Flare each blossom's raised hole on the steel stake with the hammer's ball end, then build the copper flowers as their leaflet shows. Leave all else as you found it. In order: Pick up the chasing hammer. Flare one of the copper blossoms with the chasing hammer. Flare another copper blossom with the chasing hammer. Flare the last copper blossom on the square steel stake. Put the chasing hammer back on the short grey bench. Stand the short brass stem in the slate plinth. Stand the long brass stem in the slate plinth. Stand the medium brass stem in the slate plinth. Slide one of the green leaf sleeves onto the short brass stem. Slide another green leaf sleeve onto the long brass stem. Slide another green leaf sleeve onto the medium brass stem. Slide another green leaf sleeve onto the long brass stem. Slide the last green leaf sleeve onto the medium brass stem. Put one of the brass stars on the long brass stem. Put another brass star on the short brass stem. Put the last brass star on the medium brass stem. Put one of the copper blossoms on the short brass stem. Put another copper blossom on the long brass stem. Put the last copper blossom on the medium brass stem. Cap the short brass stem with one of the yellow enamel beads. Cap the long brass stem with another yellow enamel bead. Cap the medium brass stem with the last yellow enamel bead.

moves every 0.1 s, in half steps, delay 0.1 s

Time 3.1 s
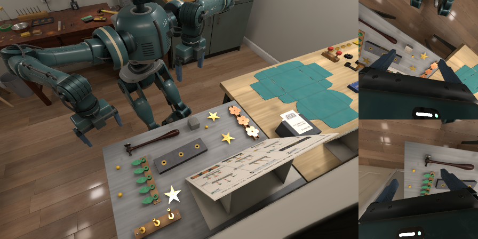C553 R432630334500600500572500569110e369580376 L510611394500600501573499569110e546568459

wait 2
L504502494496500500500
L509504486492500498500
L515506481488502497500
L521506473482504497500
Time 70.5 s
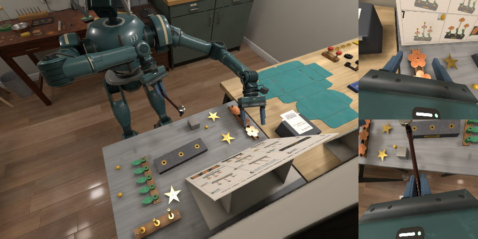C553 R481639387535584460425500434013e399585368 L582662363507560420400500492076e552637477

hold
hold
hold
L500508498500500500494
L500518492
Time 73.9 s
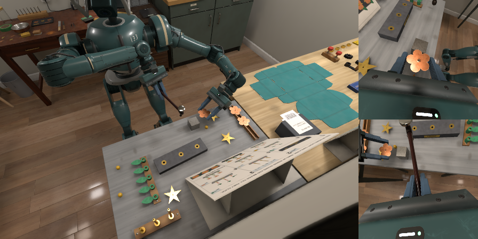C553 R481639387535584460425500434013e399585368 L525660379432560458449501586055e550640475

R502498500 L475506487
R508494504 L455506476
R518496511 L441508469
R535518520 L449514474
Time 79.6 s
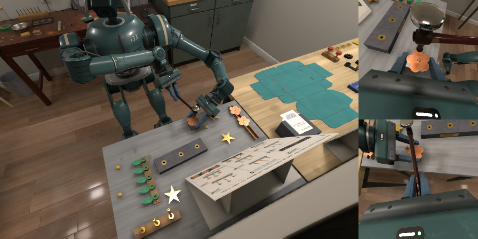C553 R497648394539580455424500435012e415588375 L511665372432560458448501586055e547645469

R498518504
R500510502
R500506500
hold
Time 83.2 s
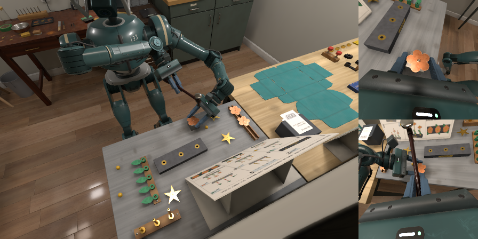C553 R500633390548568445424501435012e413581377 L511665372431560458448501586055e547645469

R481620523527500523500e517562487
R511428488483500485500e490460508
R525336469461500468500e477414519
R523362473465500470500e479430519
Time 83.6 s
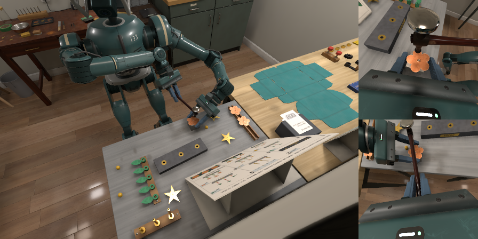C553 R498644392542576451424500435012e416589375 L511665372431560458448501586055e547645469

R494550508512500509500e506524494
R464712540552500544500e529608475
R481620523527500525500
R511428488483500485500
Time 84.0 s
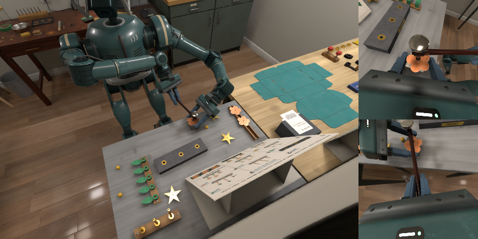C553 R496657394535584459424500435013e417593375 L512665372432560458448501586055e548645469

R525336471462500466500
R523360473465500470500
R494550508512500511500e506522494
R466712540552500544500e527606475
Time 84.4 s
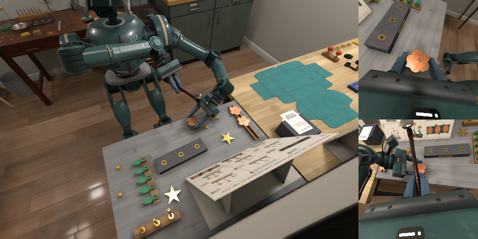C553 R499640391544574449424500435012e414584376 L511665372432560458448501586055e547645469

R481618523527500523500
R511426488483500483500
R525336471462500466500
R523362473465500470500
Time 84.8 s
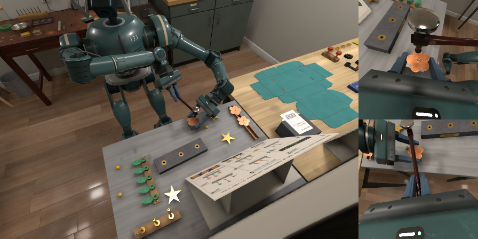C553 R498644392542576451424501435012e415589375 L511665372431560458448501586055e547645469

R494550508512500511500e506520494
R464712540552500544500e529604477
R481618523527500523500
R508438490485500487500
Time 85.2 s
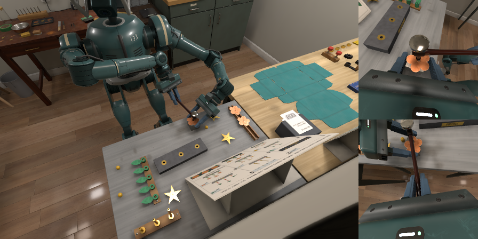C553 R496659394534586461424500435012e416592375 L511665372431560458449501586056e547645469

R509400484481500483500
R494448490
R473470487502498502500
R453468482506498504500
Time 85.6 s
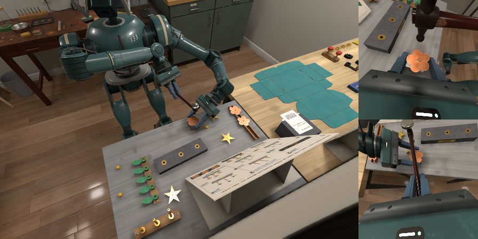C553 R495642391541578453424500434012e411585374 L511665372431560458448501586055e547645469

R441472479508500506500
R441482479506500506500
R459496486504500504500
R476506491
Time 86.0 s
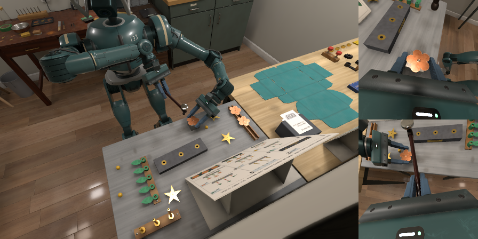C553 R483638387538582457425501434012e400583369 L511665372432560458448501586055e547645469

R490508496
hold
hold
hold
L500504500500500500515
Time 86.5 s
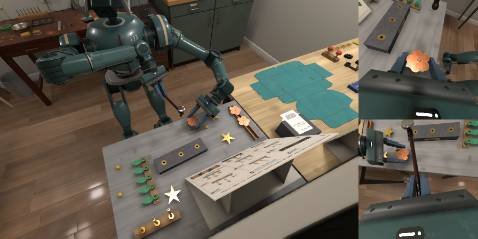C553 R482639387537582458425500434012e399584368 L511665372431560458448501586055e547645469

hold
hold
L500500498500500500500
R498494498 L502496500
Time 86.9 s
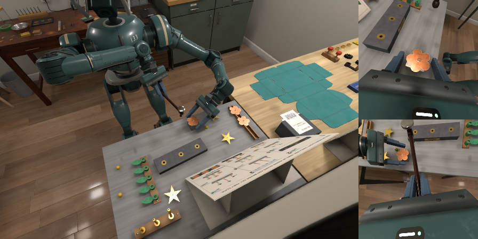C553 R482639387537582458425500434012e399584368 L511666372431560458448500586070e547645469

R496486494 L506492504
R487484475498500498500 L516484511
R472490451494502496500e453494488 L525476515
R459504430492504494500 L514460507511488513475
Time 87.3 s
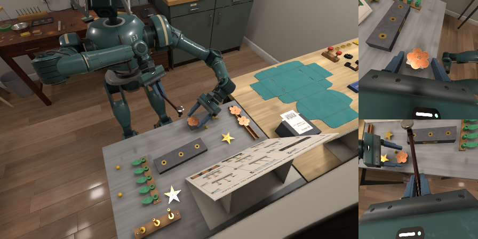C553 R480636383538582457425500434012e396583368 L514663374431560459449500586070e548644470

R454520416490506492500 L486438491528466533500
R454536416490506492500 L463434476542452548500
R461544430492506494500 L449446470550450554500
R472540453494504496500 L444456465551452558500
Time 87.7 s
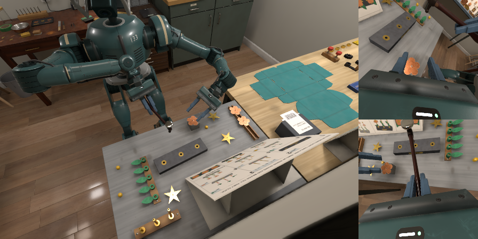C553 R469643364541576450422501438012e378589362 L508650370428551453431459560045e549641468

R485530475 L444460463551452560500
R494518492 L442466463553454563500
R498506498498500500500 L440470461553458565500
R500500500 L442474461549464562500
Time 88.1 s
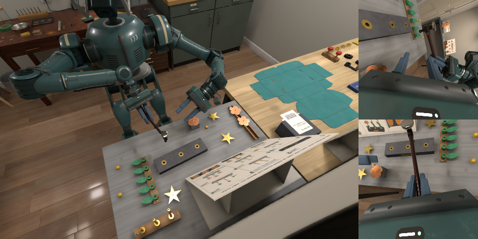C553 R467648360541575448421500438012e376592361 L495642361425537445449415511045e548642463

L448480464543470556500
L455488470530480541500
L467496478515490521500
L481500487506496506500
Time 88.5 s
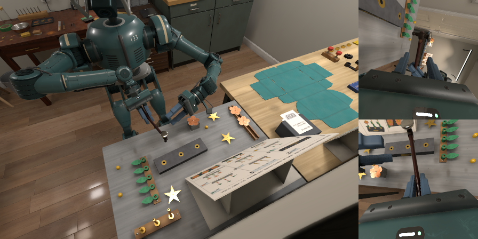C553 R467648360541575448421500438012e376592361 L485639355425528441477404483045e545643458

L492500494
L498502498500500500500
hold
hold
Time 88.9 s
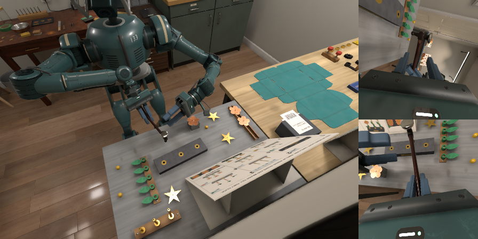C553 R467648360541575448421500438012e376592361 L484639354425528441478404483045e545643456

hold
hold
hold
L502500500
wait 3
L492504496502500500500
L481508487502500498483
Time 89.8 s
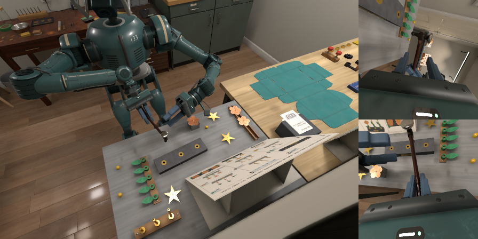C553 R467648360541575448421500438012e376592361 L484640354425528441478404482045e545643456

L465514476502502496500
L457516470502502496500
L465512474
L481508485
